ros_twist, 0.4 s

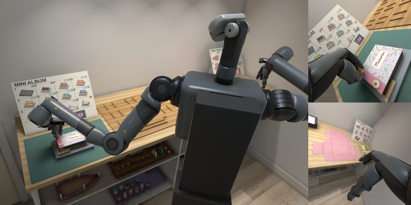R 538 -283 338, 0 0 -100, 100 0 0, 96, tips 17 -13 122, 29 106 123, 6 107 125, -18 107 121. L 48 735 85, 0 1 -100, -96 -29 0, 11, tips 17 -32 124, 25 -61 125, 6 -60 125, -14 -43 56. Base. Camera -700 115 847, 84 15 -52, 21 -97 7

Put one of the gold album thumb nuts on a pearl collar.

right_twist: {linear: {x: 0.000, y: 0.000, z: 0.000}, angular: {x: 0.00, y: 0.00, z: 0.00}}
right_gripper: {position: 0.096}
right_thumb: {thumb_x: 0.000, thumb_y: 0.000, thumb_z: 0.000}
right_index: {index_x: 0.000, index_y: 0.000, index_z: 0.000}
right_middle: {middle_x: 0.000, middle_y: 0.000, middle_z: 0.000}
right_ring: {ring_x: 0.000, ring_y: 0.000, ring_z: 0.000}
left_twist: {linear: {x: 0.001, y: 0.004, z: -0.001}, angular: {x: 0.01, y: -0.01, z: -2.11}}
left_gripper: {position: 0.000}
left_thumb: {thumb_x: 0.000, thumb_y: 0.000, thumb_z: 0.000}
left_index: {index_x: 0.000, index_y: 0.000, index_z: 0.000}
left_middle: {middle_x: 0.000, middle_y: 0.000, middle_z: 0.000}
left_ring: {ring_x: 0.000, ring_y: 0.000, ring_z: 0.000}
cmd_vel: {linear: {x: 0.000, y: 0.000}, angular: {z: 0.000}}
